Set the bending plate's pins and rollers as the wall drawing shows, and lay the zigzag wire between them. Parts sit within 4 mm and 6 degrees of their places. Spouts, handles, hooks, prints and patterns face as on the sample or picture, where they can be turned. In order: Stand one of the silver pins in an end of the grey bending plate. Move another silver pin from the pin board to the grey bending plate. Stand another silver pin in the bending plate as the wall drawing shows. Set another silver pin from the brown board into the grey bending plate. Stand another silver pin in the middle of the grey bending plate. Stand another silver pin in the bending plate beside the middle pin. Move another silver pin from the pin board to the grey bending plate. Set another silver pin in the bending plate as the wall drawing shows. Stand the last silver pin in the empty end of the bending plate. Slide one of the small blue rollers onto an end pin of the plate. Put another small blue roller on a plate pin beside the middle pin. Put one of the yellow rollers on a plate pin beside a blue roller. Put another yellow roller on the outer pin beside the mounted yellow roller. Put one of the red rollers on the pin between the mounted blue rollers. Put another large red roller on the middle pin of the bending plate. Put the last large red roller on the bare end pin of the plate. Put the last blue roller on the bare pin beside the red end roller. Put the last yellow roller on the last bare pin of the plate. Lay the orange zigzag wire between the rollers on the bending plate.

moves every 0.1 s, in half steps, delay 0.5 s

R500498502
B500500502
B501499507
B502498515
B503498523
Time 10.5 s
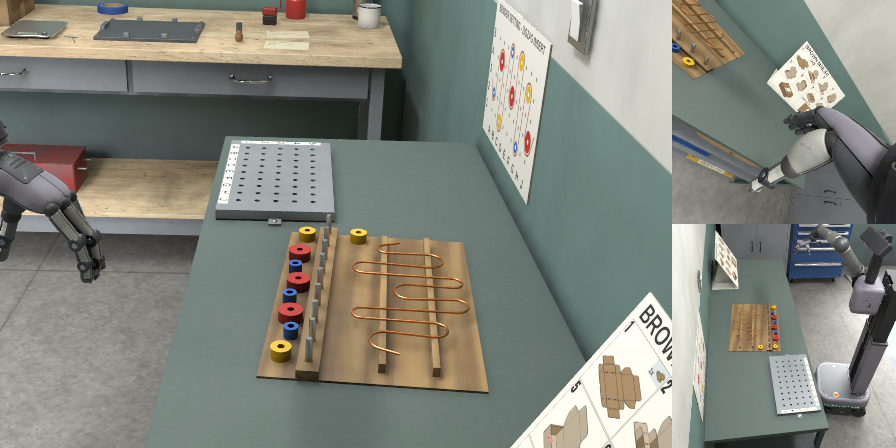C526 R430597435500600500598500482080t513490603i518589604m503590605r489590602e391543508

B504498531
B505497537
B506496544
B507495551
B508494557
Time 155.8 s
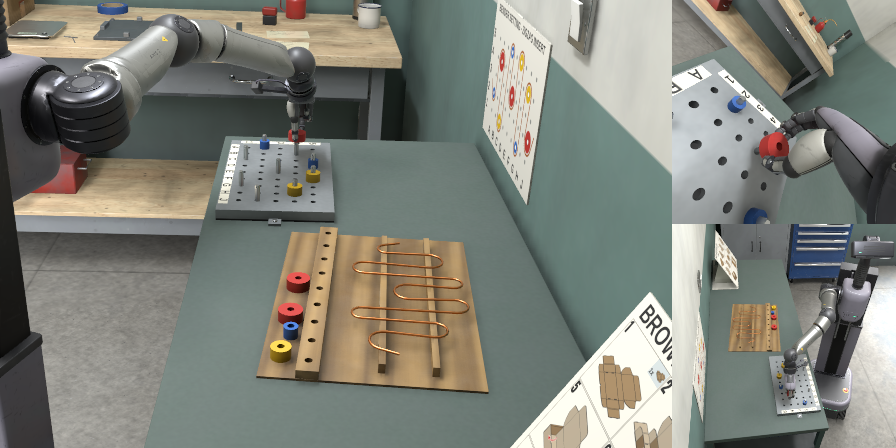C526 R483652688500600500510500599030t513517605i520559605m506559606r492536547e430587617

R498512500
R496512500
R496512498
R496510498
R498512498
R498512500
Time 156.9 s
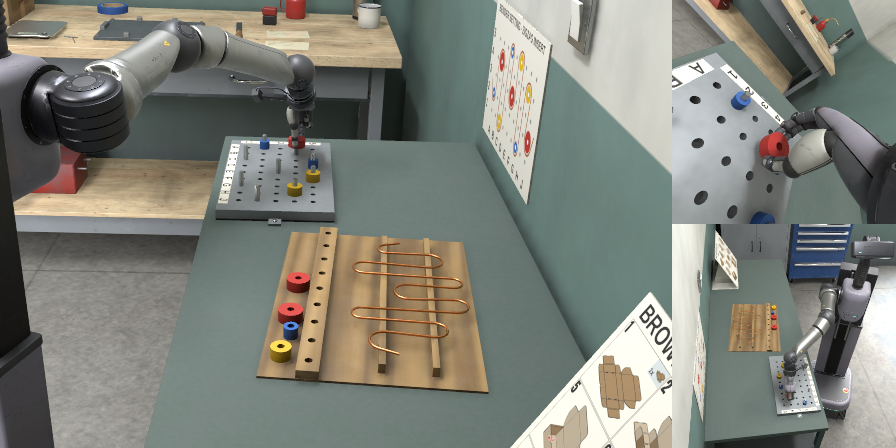C526 R483656688500600500510500599030t513517605i520559605m506559606r492536547e431589617

R498510500
hold
hold
hold
hold
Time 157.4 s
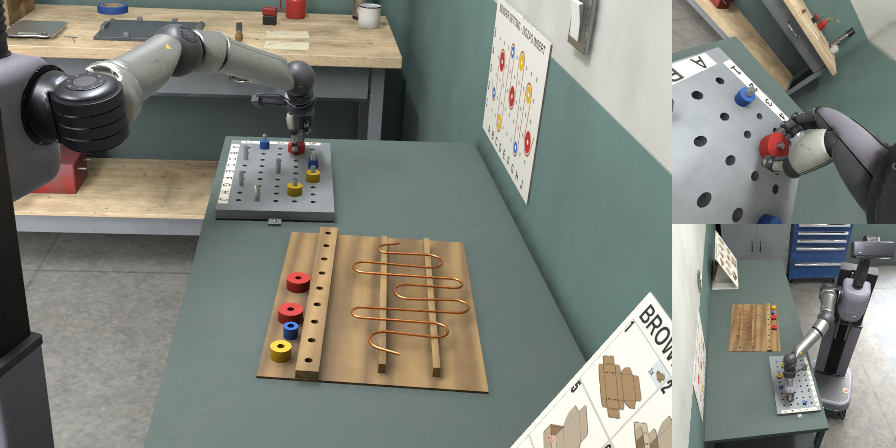C526 R483659688500600500510500599030t513517605i520559605m506559606r492536547e431591617

R498498498t501514497i500495499m499492497
Rt500505499i500498500m500497499
R498500498t500499500i500501500m500501500
Rt500498500i500502500m500502500
Rt500497500i500504500m500503500
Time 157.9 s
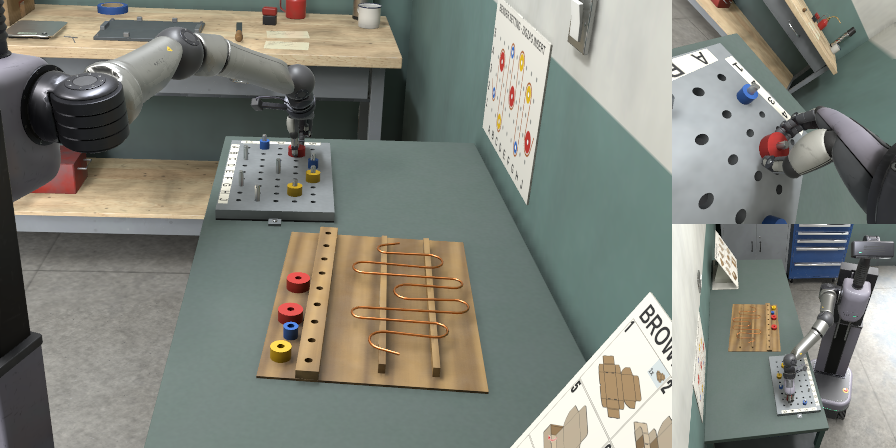C526 R483661688500600500510500599029t513517605i520559605m506559606r492536547e432592617

R498494500t500496500i500505500m500504500
R498484500t499491500i500510500m500512500r500499504
R496462500t499493500
R497442494m500507499r500499505
R498432466t500499500r500499504
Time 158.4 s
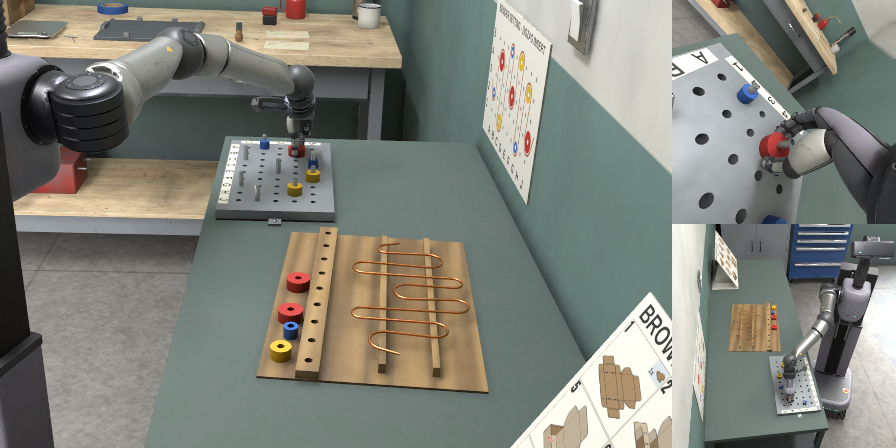C526 R483661688500600500510500599033t513515605i520561605m505560606r492536547e432592617

R500434432500498500500r500499504
R501452395500496500500
R500470371500492500500
R501486357500490500500
R502494351500488502500
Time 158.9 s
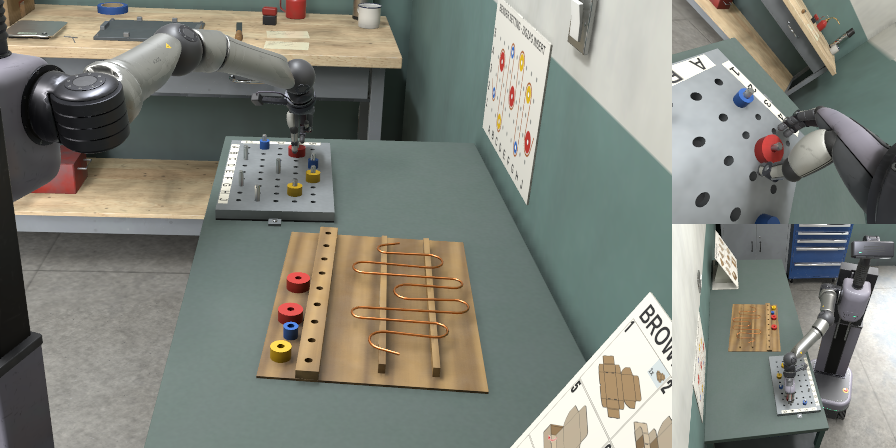C526 R483657688500600500510500599052t513507605i520571605m505572606r492535551e431590617

R500498349500486502500
R500500349500486502500
R500500351498486500500
R502498351498486500500
R502498351498486500500
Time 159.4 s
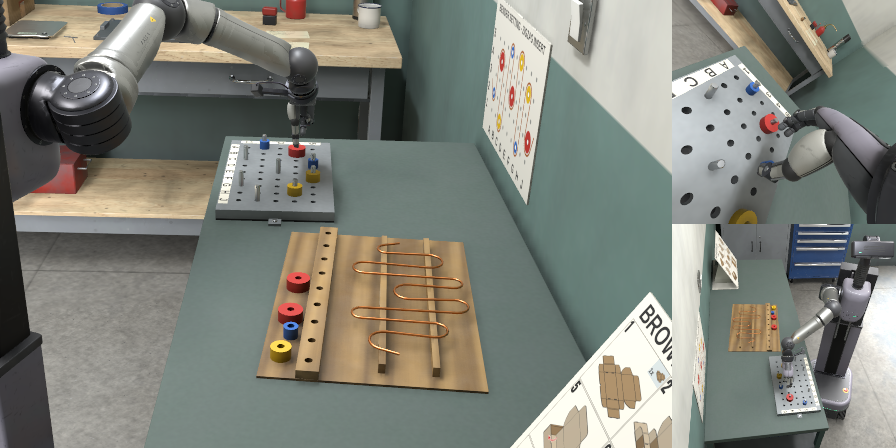C526 R484647669501600500507499600053t513506605i520571605m505572605r492534555e424574615

R502498351500486500500
R502500351500486500500
R502500351500488500500
R502500351498488502500
R502498353498486502500
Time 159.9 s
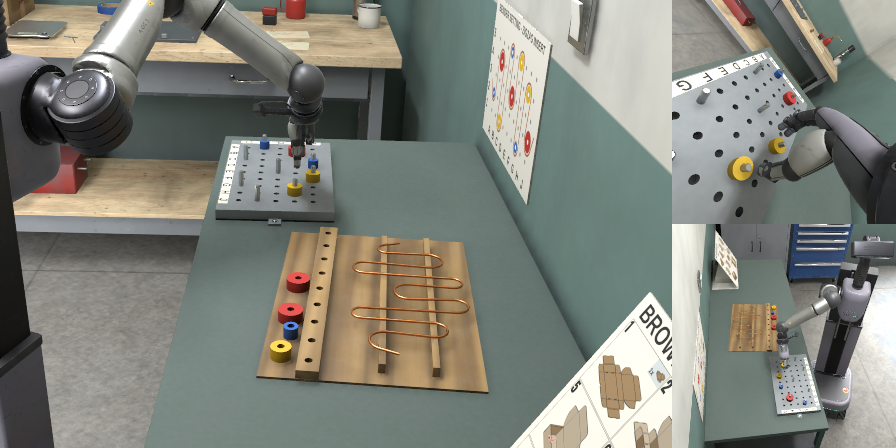C526 R485647638500600500498500600053t513506605i520571605m505572605r492534555e427564609

R500498353498486502500
R500498353500486500500
R502498353500488500500
R502500353500488500500
R502502353500488500500
